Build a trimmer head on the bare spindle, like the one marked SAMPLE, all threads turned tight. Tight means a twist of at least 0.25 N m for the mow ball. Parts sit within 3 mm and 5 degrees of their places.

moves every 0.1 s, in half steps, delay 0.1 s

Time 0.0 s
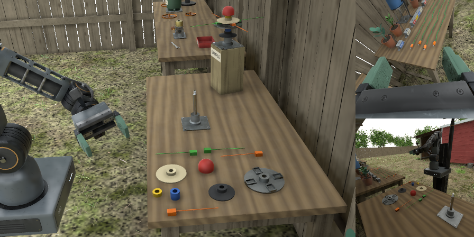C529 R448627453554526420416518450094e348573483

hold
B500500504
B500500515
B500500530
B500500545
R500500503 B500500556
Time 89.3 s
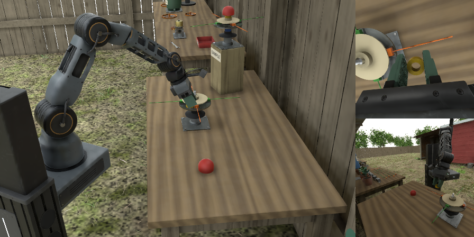C529 R505671607544590505511500401030e425585558

R503472596501464499500
R500474579501468499500
R497478557501476499500
R497484537501484499500
R497492520500492500500
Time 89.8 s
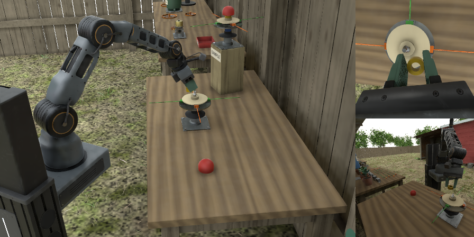C529 R505665623542589515533500406030e426588564

hold
hold
hold
hold
R511500508
R523504517497498500500
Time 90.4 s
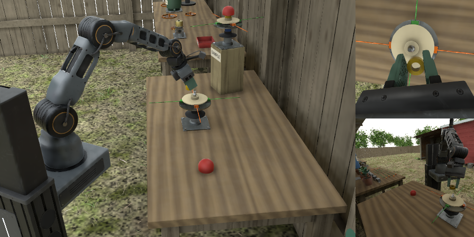C529 R505665624542589515534500406030e426589564

R527510521496498499500
R525514520
R516516513
R506520506
R501520501500500500500
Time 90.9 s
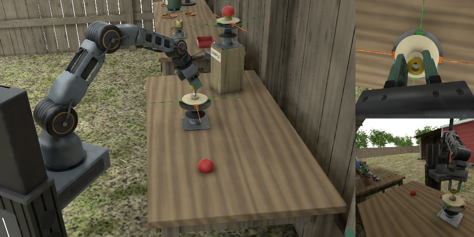C529 R510668628542590514534498406030e431594568

R500520500
R500518500
R499518499
R500520500
R500518500500500500515
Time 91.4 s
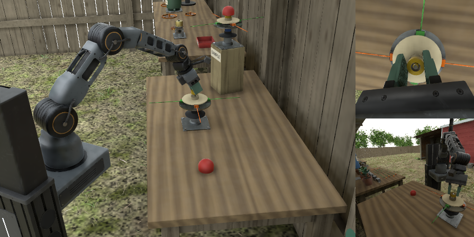C529 R510673629542590514534498406030e432596570

R500512500
hold
hold
hold
hold
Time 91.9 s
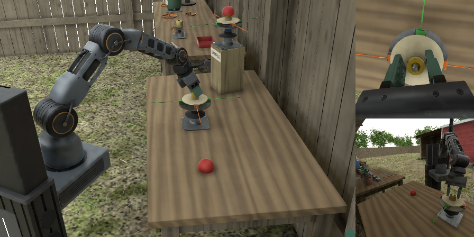C529 R510676629542590514534498406045e432596570

hold
hold
R490484496
R480468492500500500516
R480458483499504501500
R486458472499506504533
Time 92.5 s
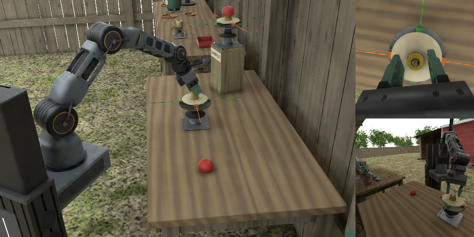C529 R507670627542590513533498406045e429592567

R501468453499512507500
R516482434499518510540
R528504415499524513534
R534522401499528516500
R533536394497530517500
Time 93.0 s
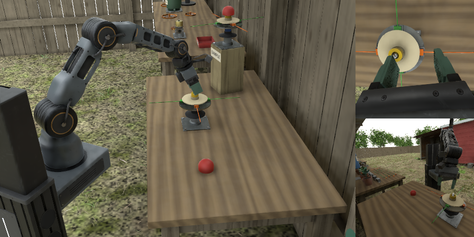C529 R511667610536593507519500402075e431589560

R530544394497530517500
R525548393499530516500
R520548393501530516500
R514544401501526516500
R508540409500524514500
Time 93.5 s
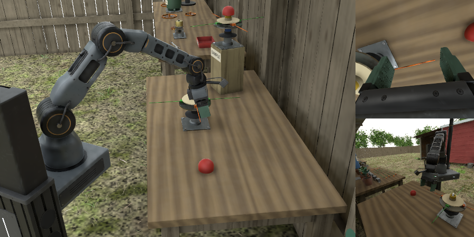C529 R518680579520598498489500401086e439592551

R503540412501524513500
R500538412503524511500
R496538405504526513500
R491542401504526516500
R487540408504524513500
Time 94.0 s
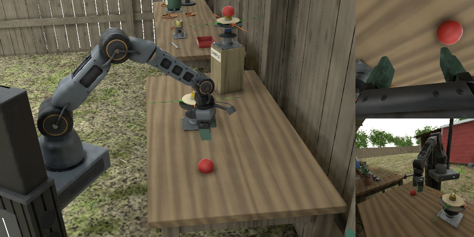C529 R518691554507600498466500406086e445595542

R484534422503520511500
R486528443503514508500
R490520462503508506500
R494510483500504503500
R497502494
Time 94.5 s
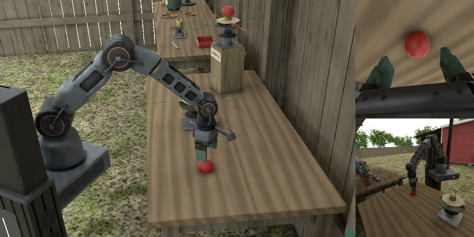C529 R515697540500600500455500411086e447597535

hold
hold
R499512501
R500528503500500500496
R500542503
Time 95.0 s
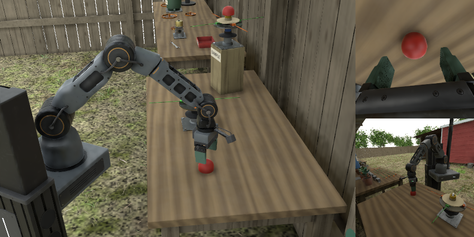C529 R515699541500600500455500410086e449598535

R500548503500500500490
R499546501
R499536501501500499491
R499526501
R500520500
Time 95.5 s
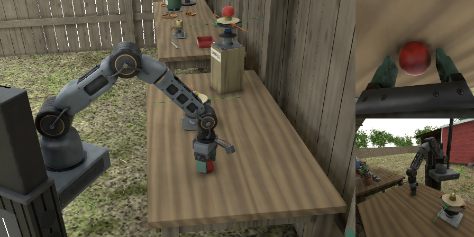C529 R515710541500600500455500410071e453604536

hold
R500502500
R500500500500500500460
R500500500500500500460
R500500500500500500460
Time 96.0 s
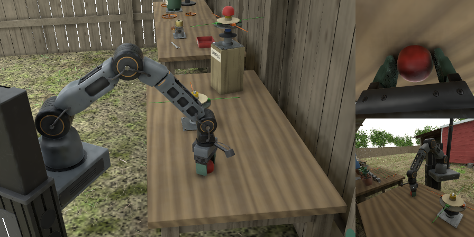C529 R515712541500600500455500410058e453605536

R500500500500500500490
R500500500500500500490
R500498500500500500490
hold
hold
R500500500
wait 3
R500482500
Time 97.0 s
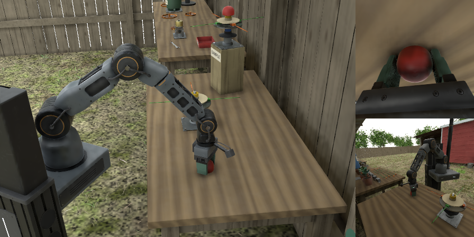C529 R515712541500600500455500410057e453605536

R500464500
R500448503
R503446511500498500500
R508454531499492501500
R514462551499486501500
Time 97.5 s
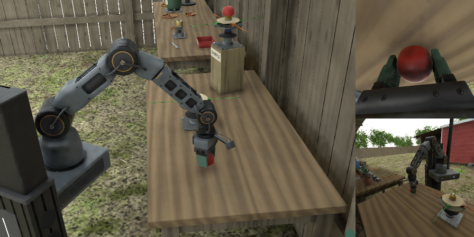C529 R515700544500600500458500409057e449599537

R518458572500480500500
R523446585501476499500
R518436589501476499500
R513432589501476499500
R503434585500476500500
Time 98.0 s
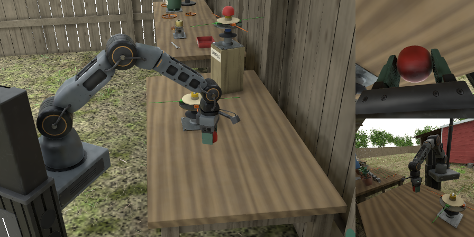C529 R520686566500600500477500403057e447598546

R496442583500478500500
R487452589500476500500
R479460598500472500500
R472468605499470501500
R469474605500470503500
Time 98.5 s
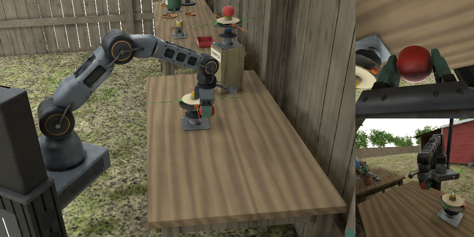C529 R516674588501600500499500400057e443598556

R470476595501472501500
R473476578500476500500
R480478557501484499500
R487484538501490499500
R494490517
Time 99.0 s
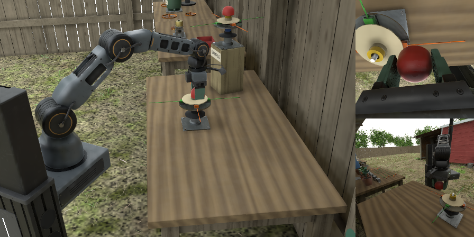C529 R509667610500600500521500402057e440600564

R499496504
hold
hold
R499500516
R497500534
R494502554500498500500
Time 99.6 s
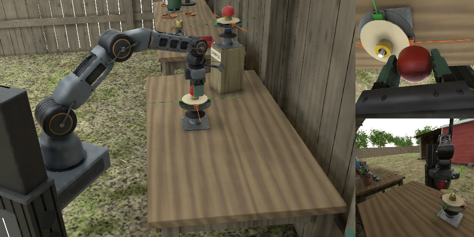C529 R509667612500600500521500402057e440602566

R493502564501498501500
R493506558
R494510545
R497514528
R500518514500500500500
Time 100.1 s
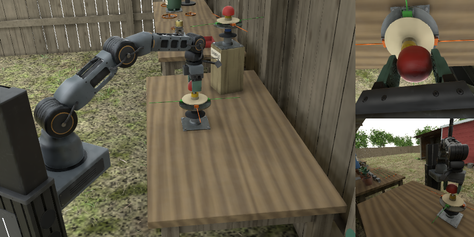C529 R507669627500600500522500402057e442610574

R501520504
R500518500
R499512499
hold
R499502499
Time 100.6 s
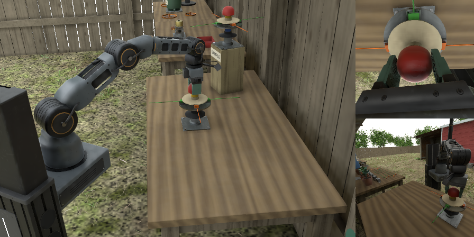C529 R507672628500600500522500402057e443612574

hold
R499502499500506500500
R499502499500544500500
R499502499499584501500
R499502499499604501500
R499502499499608501500
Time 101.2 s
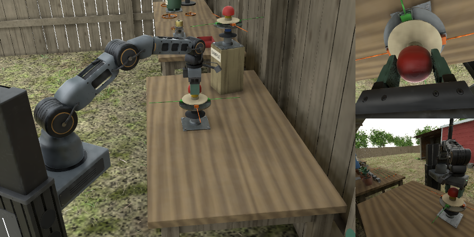C529 R507672628500600500481500402057e443612574

R499502499499608501500
R499502499499608501500
R499502499499608501500
R499502499501608501500
R499502499501606501500
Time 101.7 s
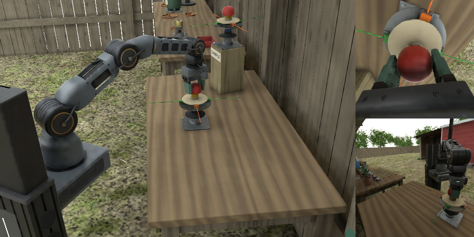C529 R508673628500600501407501463057e443612574

R499502499500606503500
R499502499500608503500
R499502499500608503500
R497502497500608503500
R497502497501608501500
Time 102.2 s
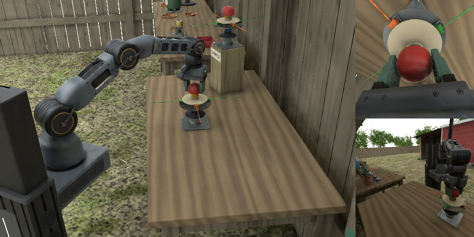C529 R508673628501600500424500565057e443611574

R497502497501608501500
R497502497501606501500
R497502500501606501500
R497502500501608501500
R497502500501608501500
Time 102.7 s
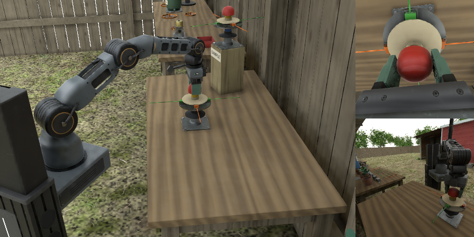C529 R508673628501600500504500600057e443612574

R497502500501608501500
R497502500501608501500
R497502500501606501500
R497502500503606500500
R497502500503608500500
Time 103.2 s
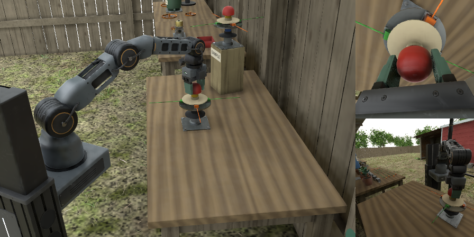C529 R508673628501600499586500551057e443612575

R499502499501608499500
R499502499500608500500
R499502499500608500500
R497502500500600500500
R497502500500562500500
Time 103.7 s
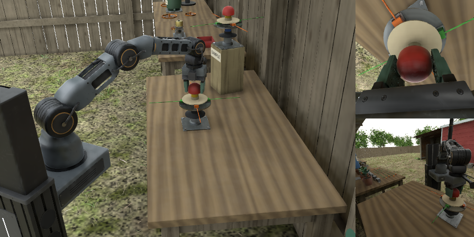C529 R508673628500600500590500456057e443612574

R499502499500524500500
hold
hold
R500498500500500500500
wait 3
R500500500500500500511
hold
hold
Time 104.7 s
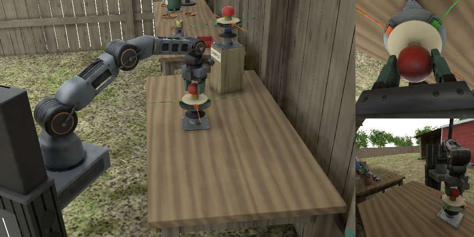C529 R507673628500600500579500439057e443612574

hold
hold
hold
R500500500500496500500
R500500500500462500500
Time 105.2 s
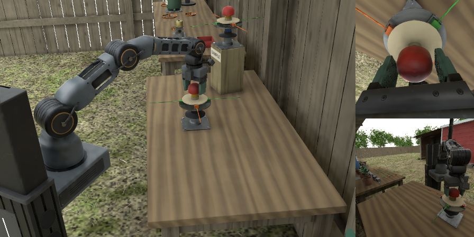C529 R508673628500600500580500440068e443612574

R499502499500418500500
R499502499500394500500
R500502500500388500500
R500500500500388500500
R500500500501388501500
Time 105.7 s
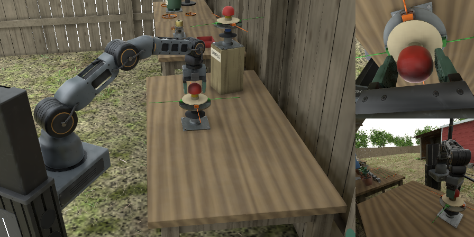C529 R507673627500600500593500536068e443612574

R500500500501388501500
R500500500500388500500
R500500500500388500500
R499500501500390500500
R500500500500390500500
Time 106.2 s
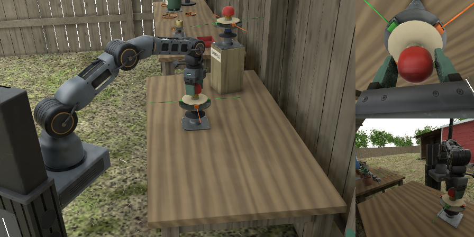C529 R507673628500600500527500596068e443612574

R500500500500388500500
R500500500501388501500
R500500500501388501500
R500500500500388500500
R500500500500390500500
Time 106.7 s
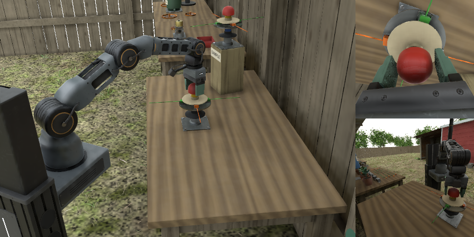C529 R507673628500600500430500572068e443612574

R500500500500390500500
R500500500500388500500
R500498500500388500500
R500500500500388500500
R500500500500388500500
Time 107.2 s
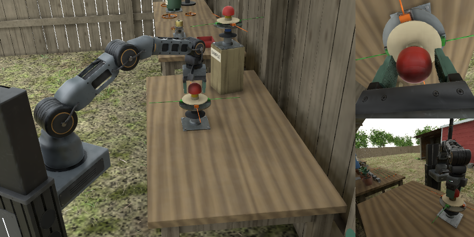C529 R507673627500600500406500467068e443612575

R500500500501388501500
R500500500501390501500
R500500500500390500500
R500500500501388499500
R500500500501388499500
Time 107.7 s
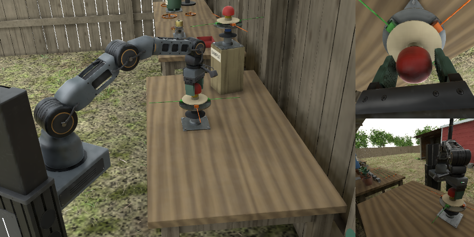C529 R507673628500600500470500405068e443612574

R500500500500388500500
R500500500500392500500
R500500500500426500500
R500498500500470500500
R500500500
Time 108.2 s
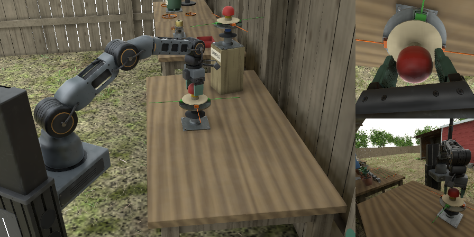C529 R507673628500600500543500410068e443612574

R500500500500500500460
R500500500500500500460
R500500500500500500460
hold
hold
R500500500500500500460
